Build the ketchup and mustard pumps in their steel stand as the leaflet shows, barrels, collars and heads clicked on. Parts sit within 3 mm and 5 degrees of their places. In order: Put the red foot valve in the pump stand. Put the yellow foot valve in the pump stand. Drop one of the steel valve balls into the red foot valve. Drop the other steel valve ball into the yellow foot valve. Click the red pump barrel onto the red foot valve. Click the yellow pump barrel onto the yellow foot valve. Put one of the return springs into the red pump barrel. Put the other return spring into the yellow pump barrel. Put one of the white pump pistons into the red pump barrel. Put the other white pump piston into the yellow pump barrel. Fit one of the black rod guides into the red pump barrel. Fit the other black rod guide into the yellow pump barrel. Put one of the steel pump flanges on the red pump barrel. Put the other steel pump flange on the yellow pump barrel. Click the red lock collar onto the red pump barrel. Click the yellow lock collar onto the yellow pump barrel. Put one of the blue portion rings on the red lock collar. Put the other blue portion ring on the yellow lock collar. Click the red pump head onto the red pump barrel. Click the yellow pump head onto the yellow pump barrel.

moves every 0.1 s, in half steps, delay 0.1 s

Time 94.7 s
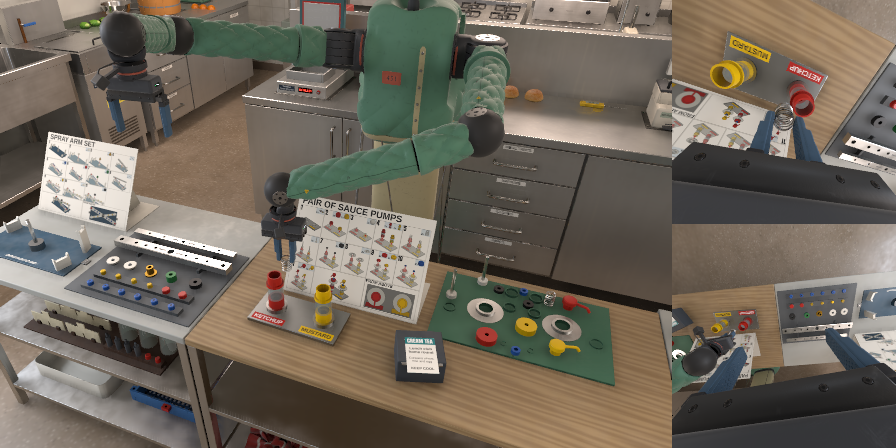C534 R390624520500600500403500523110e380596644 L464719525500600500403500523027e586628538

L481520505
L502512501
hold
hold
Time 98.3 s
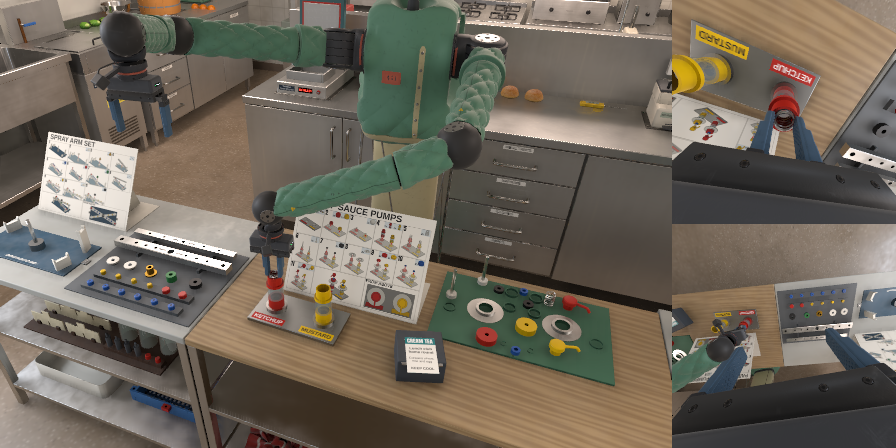C534 R390624520500600500403500523110e380596644 L457733526500600500403500524027e578638541

hold
hold
hold
hold
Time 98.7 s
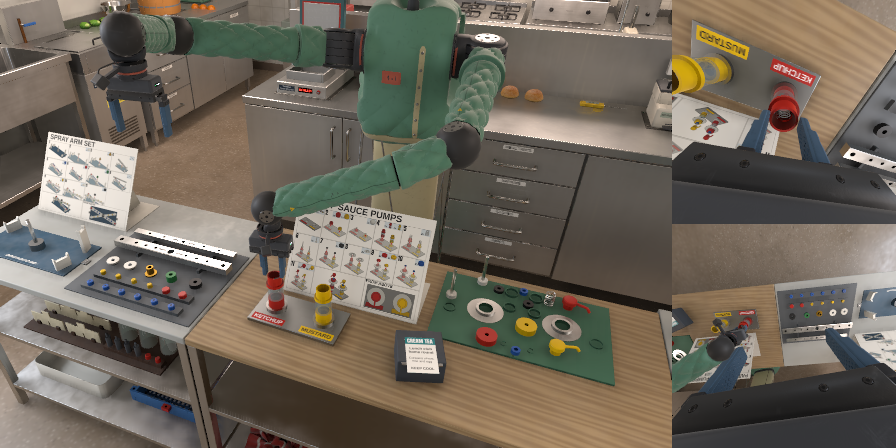C534 R390624520500600500403500523110e380596644 L457733526501600500403500524040e577638541

hold
hold
L506478502e490498504
L515462500499498502500e499486497
L542454493499496502500e529480488
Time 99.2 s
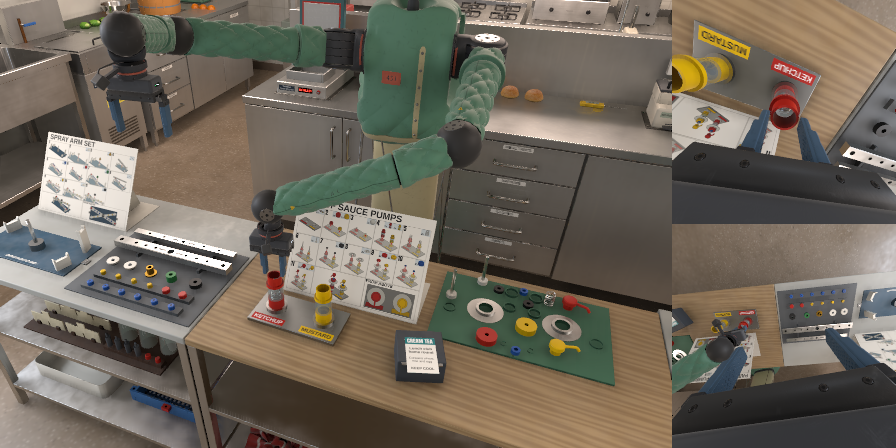C534 R390624520500600500403500523110e380596644 L457730526500600500403500523040e577637541

L571462485500494500504e552488482
L598474477500490500500e575494479
L609490475500488500500e586498481
L611504476502490501500e584504484
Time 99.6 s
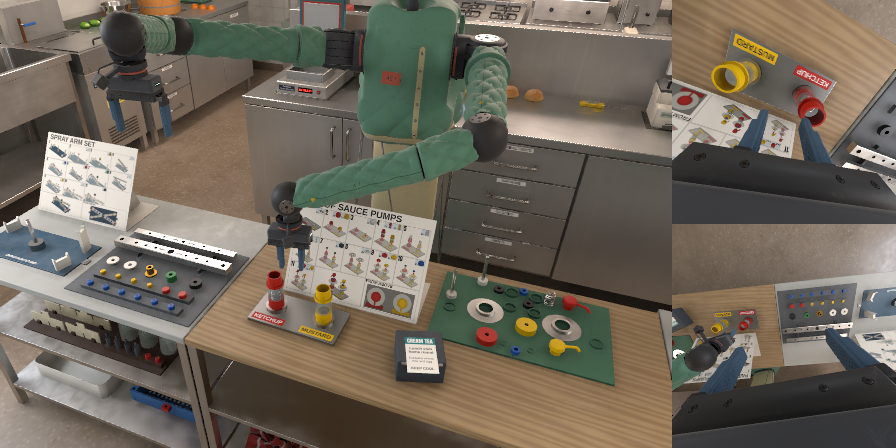C534 R390624520500600500403500523110e381596644 L472724522500600500402500518044e591630536

L613508477503490499500e587506488
L610508478501490498500e581510492
L609508477500490500500e584508495
L614508475500488500500e585504498
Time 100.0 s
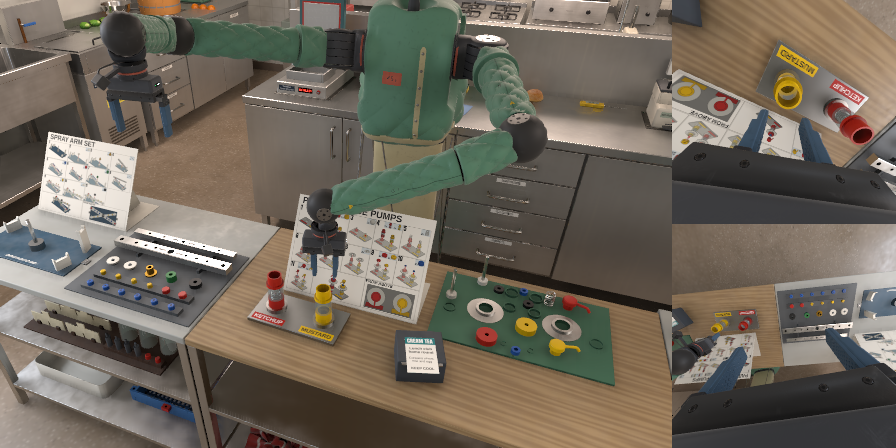C534 R390624520500600500403500523110e380596644 L495726517500600500401500511044e612629533

L613510477500488500500e582506501
L610506478500490500500e578506504
L615508478501490498500e583508508
L615510478501488498500e580512511
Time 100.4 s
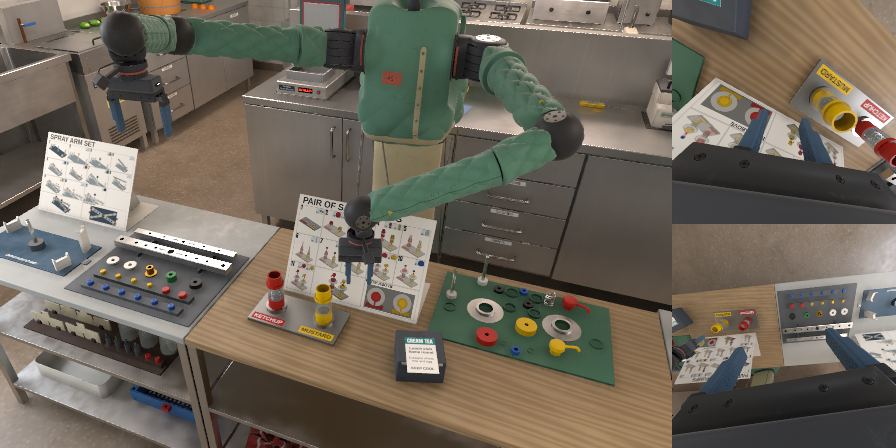C534 R390624520500600500403500523110e380596644 L518729512500600500400500503044e633628533

L613510481500488500500e583506514
L614510484500488500500
L614508486500490500500
L612510489500490500500e577508523
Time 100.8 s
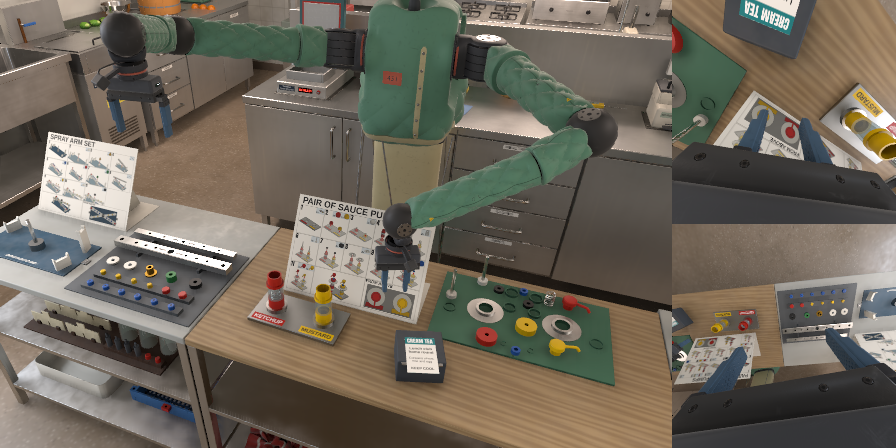C534 R390624520500600500403500523110e380596644 L542731508500600500400500494044e654627537

L613510492500488500500e578502525
L616508497500488500500e577506529
L613510503500490500500e577510533
L615508510500490500500e578500536
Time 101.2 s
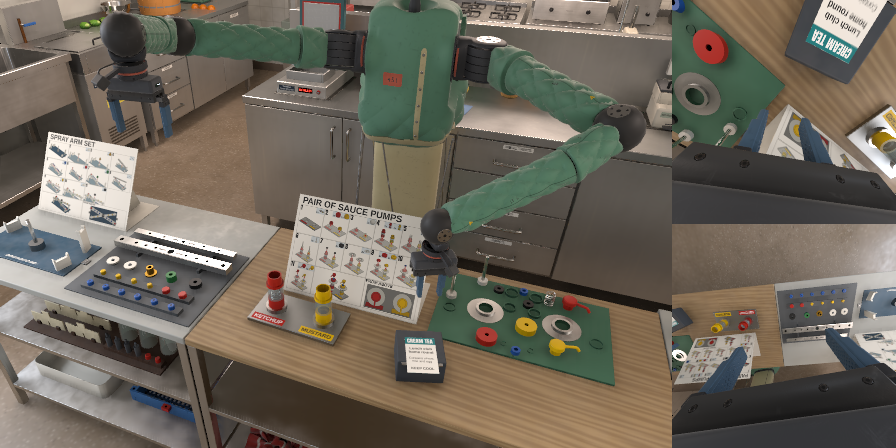C534 R390624520500600500403500523110e380597644 L565734507500600500401500486044e674627544

L617514521501490498500
L611508525501490498500
L610506527500488500500e577502549
L609510534500488500500e576504552
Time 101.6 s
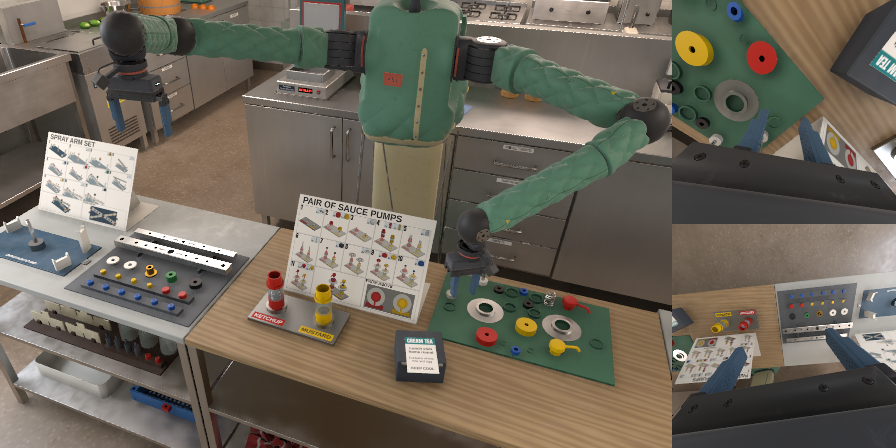C534 R390624520500600500403500523110e380597644 L589736511500600500402500479044e693627554

L611510534500488500500e576502557
L611512536500490500500e573506560
L609510534500490500500e567502559
L609510535501488498500e562502560
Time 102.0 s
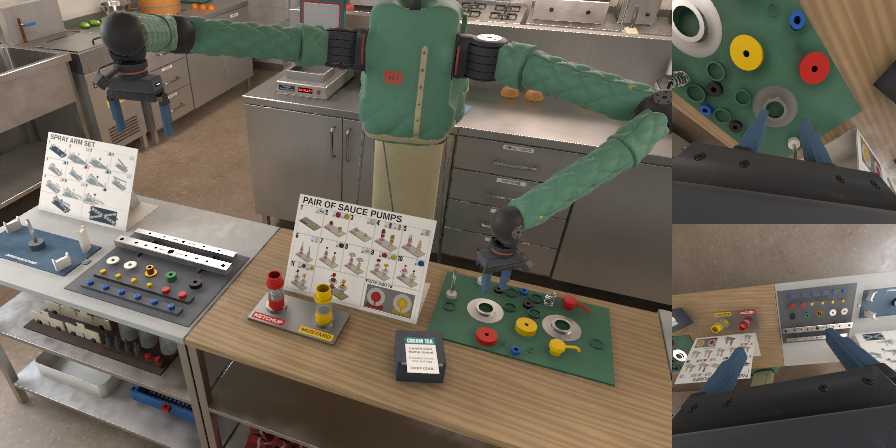C534 R390624520500600500403500523110e380596644 L612738518499600500404499471044e711626567

L607510535501488498500e561504563
L606508537500490500500e562502570
L610510538500490500500e559502573
L608512537500490500500e554504574
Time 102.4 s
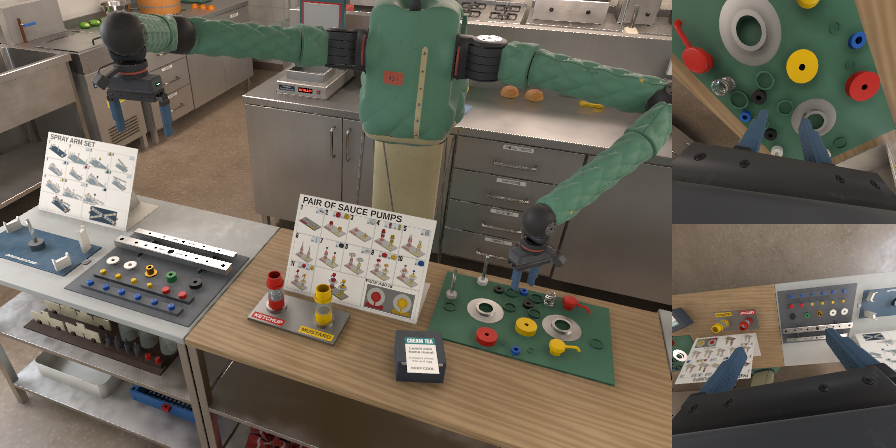C534 R390624520500600500403500523110e380596644 L634741525500600500407500464044e727626584

L606516537500488500500e546502568
L592524533500490500500
L577532527500492500500
L546532519
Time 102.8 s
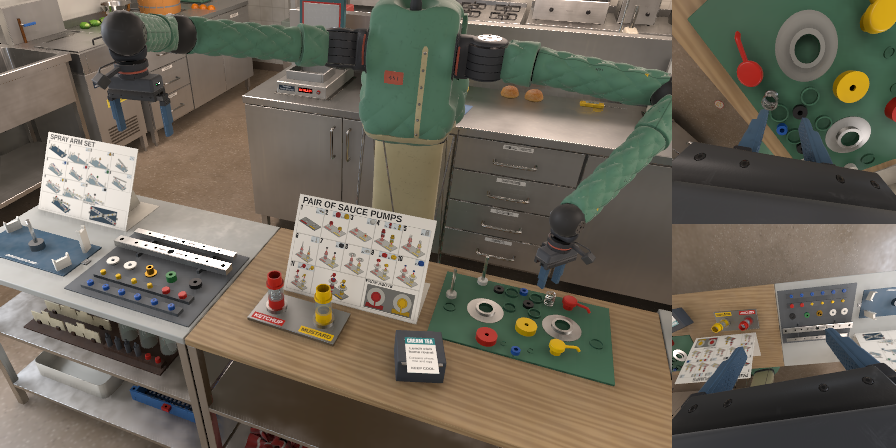C534 R391623520500600500403500523110e380596644 L655746532499600500410499457044e739626601

L520526508501498498500
L504514502
hold
hold
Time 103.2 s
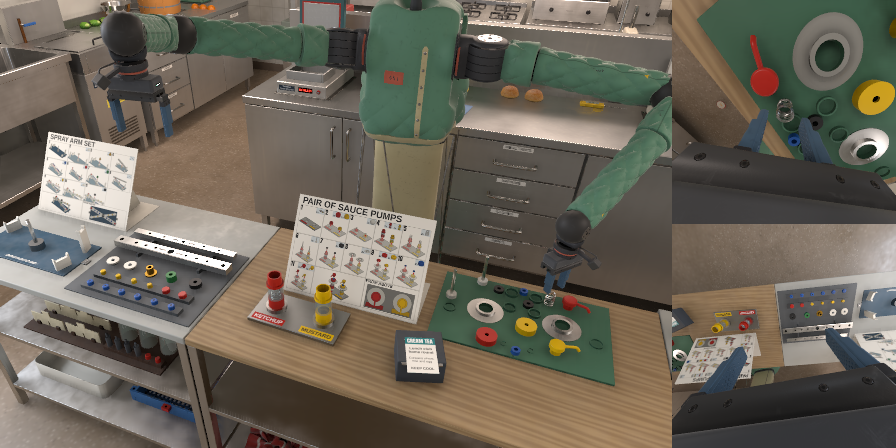C534 R391624519500600500403500523110e381596644 L659751533500600500411500455044e740628604

hold
hold
hold
hold
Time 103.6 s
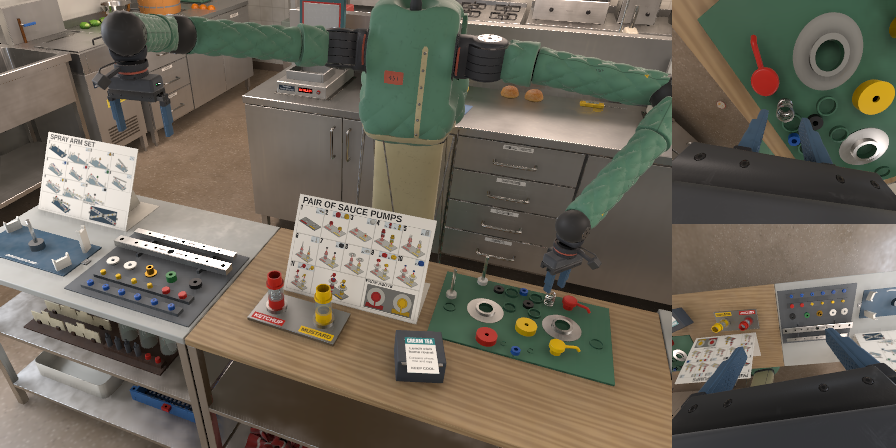C534 R391623520500600500403500523110e381596644 L659751534500600500411500455044e740628604

L497496501
hold
hold
hold
L498514504
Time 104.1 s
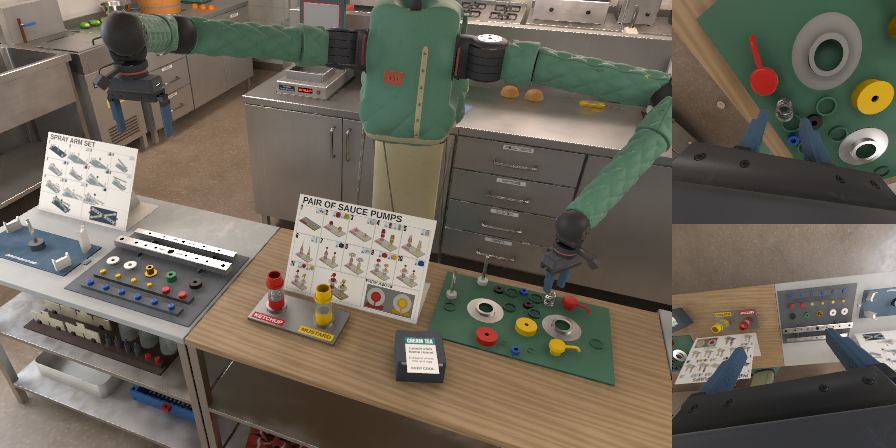C534 R391624520500600500403500523110e381596644 L659751533500600500411500455044e740628604

L498528504
L499532502
L497524501
L499514502
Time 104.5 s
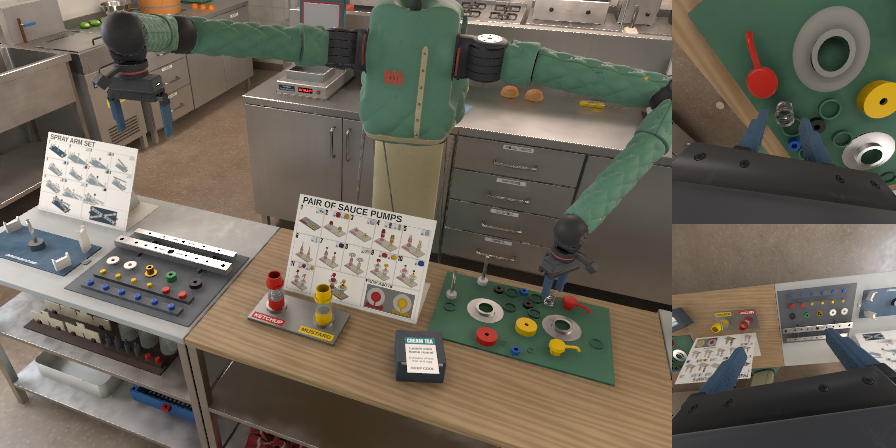C534 R390624520500600500403500523110e381596644 L659755534500600500411500455044e739629602

hold
hold
L499496502500500500473
L499496502
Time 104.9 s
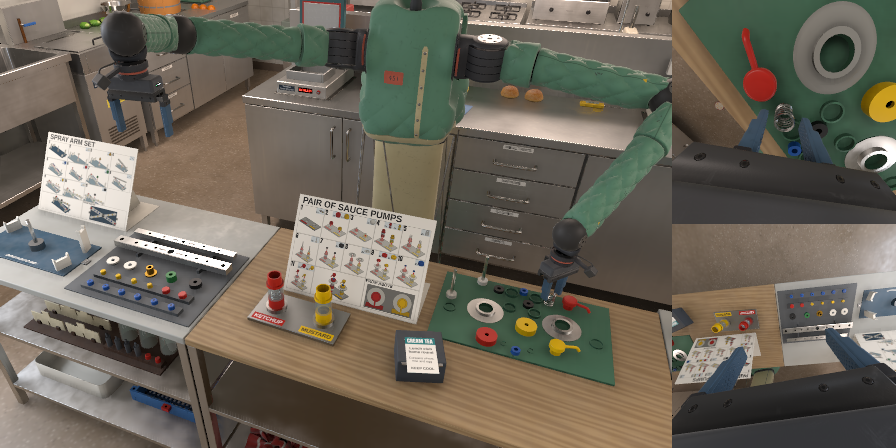C534 R391624520500600500403500523110e381596644 L659757534500600500411500455044e738630601

hold
hold
hold
hold
